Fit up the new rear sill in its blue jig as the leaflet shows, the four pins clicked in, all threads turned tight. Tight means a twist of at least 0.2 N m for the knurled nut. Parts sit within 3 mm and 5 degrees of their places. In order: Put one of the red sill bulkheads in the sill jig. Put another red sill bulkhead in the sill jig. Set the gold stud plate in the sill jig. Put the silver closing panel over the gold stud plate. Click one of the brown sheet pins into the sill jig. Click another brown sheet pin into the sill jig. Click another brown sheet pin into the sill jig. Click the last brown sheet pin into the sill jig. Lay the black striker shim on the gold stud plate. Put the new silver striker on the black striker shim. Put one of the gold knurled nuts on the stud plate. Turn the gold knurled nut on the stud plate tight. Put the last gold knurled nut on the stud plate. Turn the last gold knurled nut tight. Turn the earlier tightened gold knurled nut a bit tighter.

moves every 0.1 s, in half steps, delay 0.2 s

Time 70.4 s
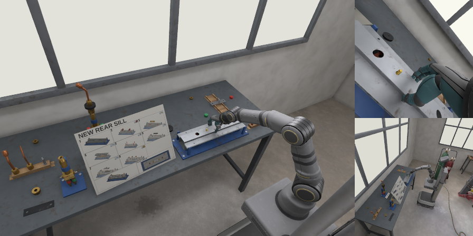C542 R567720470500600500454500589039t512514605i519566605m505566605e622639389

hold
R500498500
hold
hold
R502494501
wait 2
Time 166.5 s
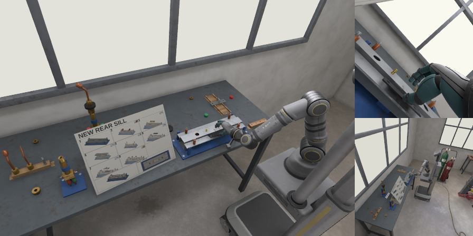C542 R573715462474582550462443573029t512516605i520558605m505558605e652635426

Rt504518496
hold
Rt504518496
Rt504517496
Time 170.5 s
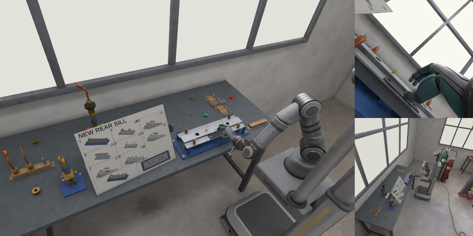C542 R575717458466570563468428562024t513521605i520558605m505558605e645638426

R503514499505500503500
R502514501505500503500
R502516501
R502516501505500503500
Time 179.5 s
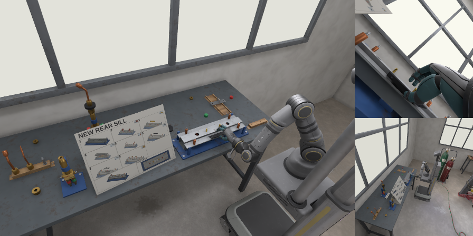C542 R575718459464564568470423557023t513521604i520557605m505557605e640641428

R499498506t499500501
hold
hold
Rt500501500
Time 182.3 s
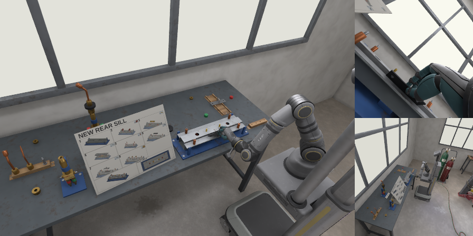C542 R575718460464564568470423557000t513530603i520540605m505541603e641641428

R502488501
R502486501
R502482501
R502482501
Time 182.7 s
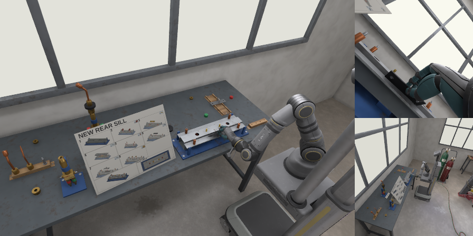C542 R575717460464564568470423557000t513530603i520540604m505541603e641641428

R502484501
hold
hold
hold
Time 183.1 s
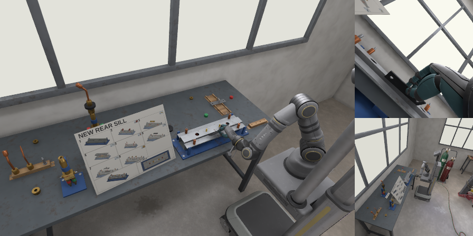C542 R575714460464564568470423557000t513530603i520540604m505541603e643639427

hold
R498482508491500495500
R494464515482500491500
R491440527472502485500
R485428537464500482500
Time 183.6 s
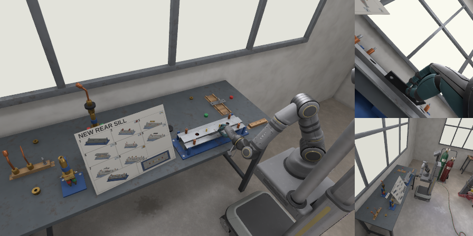C542 R574713461465566567469425558000t513530603i520540604m505541603e644639427

R477430553461500480500
R469440572462498482500
R464460587469498486500
R461478597478498491500
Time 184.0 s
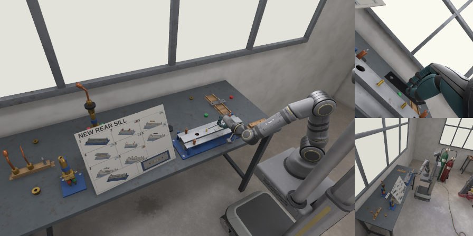C542 R572704466473580553463441571000t513530603i520540604m505541603e657633424

R459494600483498493500
R458502602486500493500
R460506603486500493500
R460506603486500493500
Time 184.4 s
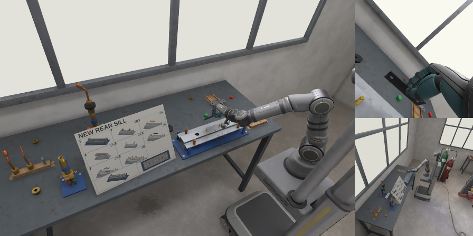C542 R566701481478588541459453578000t513530603i520540604m505542603e657633427

R462506604488500494500
R460506603487500495500
R460506603488500494500
R460506603485500494500
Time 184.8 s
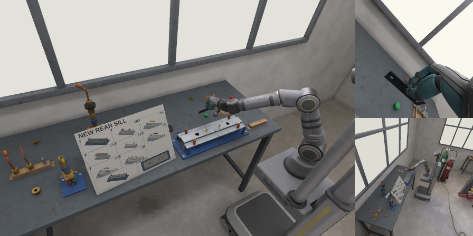C542 R559702497482592534457461582000t513530603i520540604m505542603e651637436

R459512600486500493500
R461520597486498493500
R467542584489498494500
R475564570t502512496i497492497m500494497
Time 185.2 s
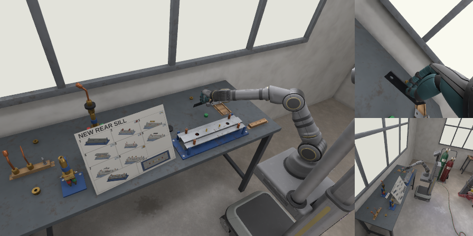C542 R552704512486595527456470585000t513530603i520540605m505542603e643646446

R480582551
R485590533
R489588521
R493578514
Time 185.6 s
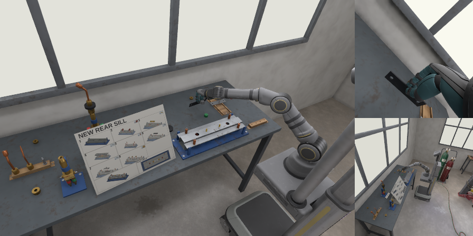C542 R548714523488597523455474585000t513530604i519540605m506541603e637658455

R496562512
R498546508
R499526506
hold
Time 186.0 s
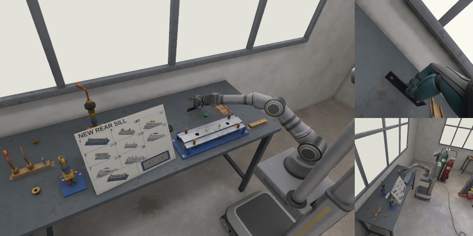C542 R547726526488597523455474585000t513529604i518540605m506541603e633665457

hold
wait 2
R502500501
R502506501
R502510501
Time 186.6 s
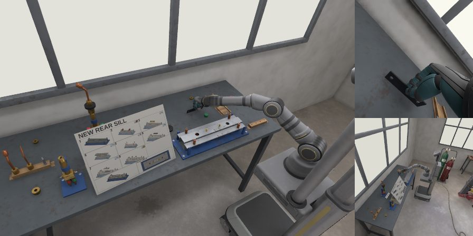C542 R546729526488596523455474585000t513529604i518540605m506541603e632667457

R502510501
R503510499
R503508499
R503506499
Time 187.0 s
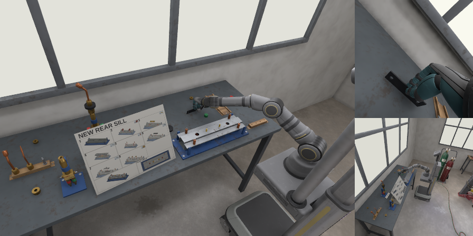C542 R546730526488596523455474585000t513529604i518540605m506541603e631667457

R500504500
R500506500
hold
R502498501
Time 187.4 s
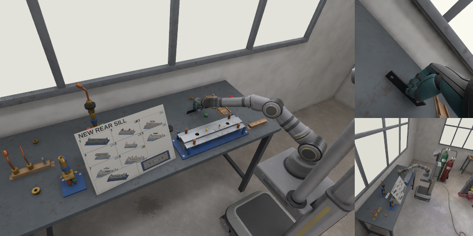C542 R546731526488596523455474585000t513529604i518540605m506541603e631668457

hold
hold
hold
hold
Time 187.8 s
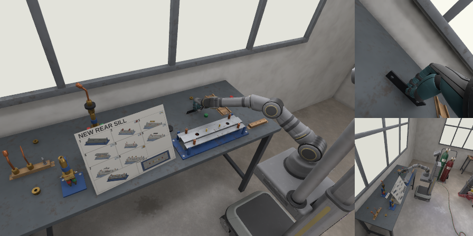C542 R546731526488596523455474585000t513529604i518540605m506540603e631668457

hold
Rt501508498i499495498m499496498
R500500500t500502500i500499500m500499500
Rt500499500i500501500m500501500
Rt500499500m500502500
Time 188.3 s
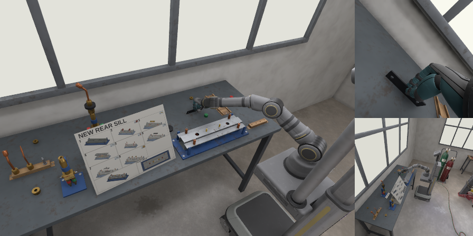C542 R546731526488596523455474585000t513529604i518540605m506540603e631668457

Rt500499499i500503500m500503499
Rt500499500i500506502m500503500
Rt500494500i501513501m501510501
Rt500487500i500523499m500516502
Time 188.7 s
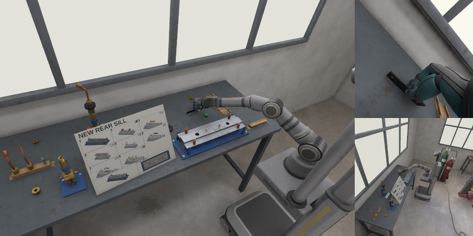C542 R546731526488596523455474585002t513526604i518539605m506542603e631668457

Rt500484500i501522499m500520502
Rt500487500i501517500m499516501
Rt500492500
Rt500497500
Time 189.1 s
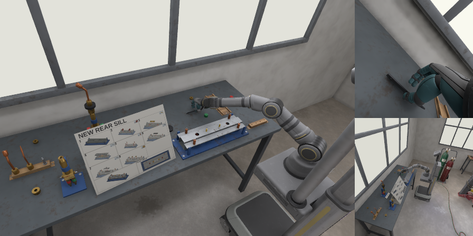C542 R546731526488596523455474585029t513516604i519558605m507557605e631668457

Rt500501500
Rt500503500
R502500501
R502502501t500502500
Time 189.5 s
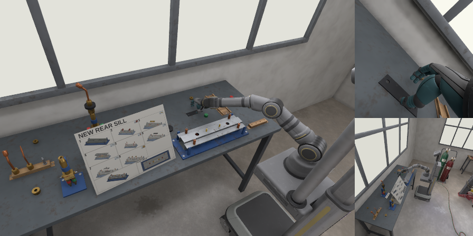C542 R546731526488596523455474585045t512509604i519566606m506566605e631668457

R502504501
R502504501
R502506501
R502506501
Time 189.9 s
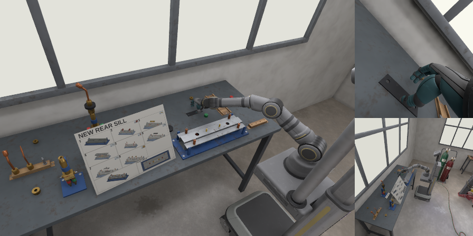C542 R546732526488596523455474585042t513511604i519566606m506566605e631668457

R502506501
R502504501
R503504499
R503504499
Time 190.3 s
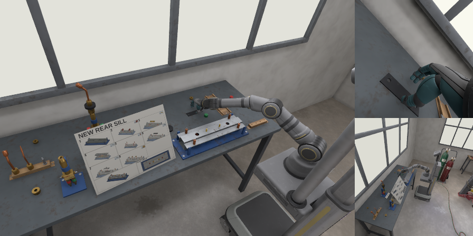C542 R546733526488596523455474585042t513511604i519566606m506566605e631668457

R504504497
R504502497
R505500496
R505500496
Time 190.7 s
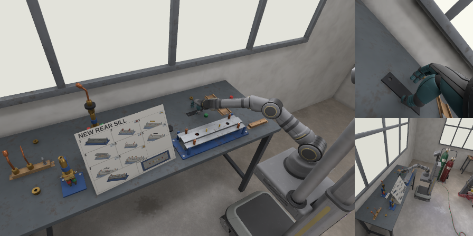C542 R546734526488596523455474585042t513511604i519566606m506566605e631668457

R505498494
R505498494
R506498492
R506498492
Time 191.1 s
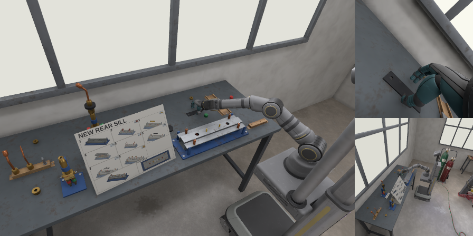C542 R547734525488596523455474585042t513511604i519566606m506566605e631668457

R505498491
R505494494
R505488496
R504478497
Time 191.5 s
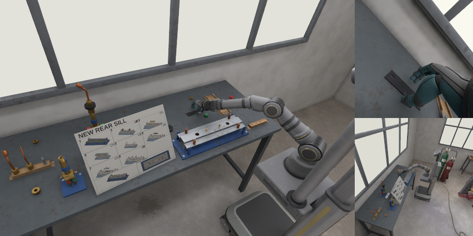C542 R548734524488596523455474585042t513511604i519566606m506566605e631666456

R502470501
R501466503
R501468503
R501476503
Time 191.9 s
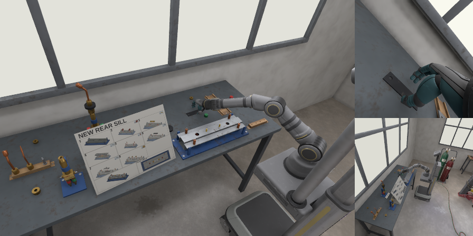C542 R548731523488596523455474585042t513511604i519566606m506566605e632664455

hold
hold
hold
hold
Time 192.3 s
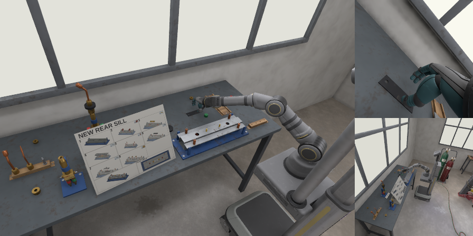C542 R548727524488596523455474585042t513511604i519566606m506566605e633663455

Rt500499500i500502500m499499500
Rt500494501i499509501m499488494
Rt500486501i496516500m499474478
Rt500481499i495519498m500474467
Rt500484498i494514497m502483465
Rm501494481
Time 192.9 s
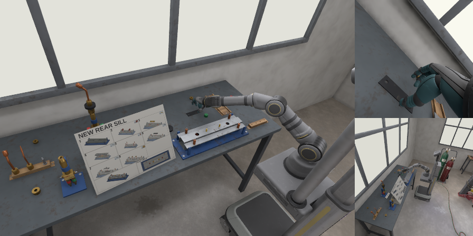C542 R548727524488596523455474585048t513502606i517578606m503547592e633663455

Ri498503499m500498492
Rm500499496
Rm500500496
hold
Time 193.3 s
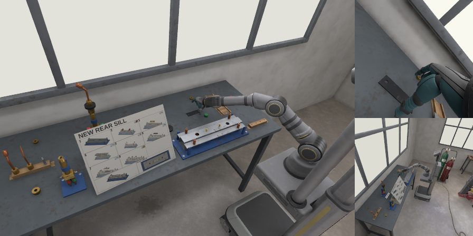C542 R548727523488596523455474585060t513490603i513589604m505537566e633663455

B505499500
B515497499
B522495499
B519496499
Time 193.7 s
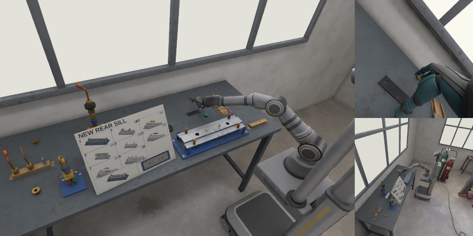C542 R548727524488596523455473585060t513490603i513589604m505537562e633663456

hold
hold
hold
hold
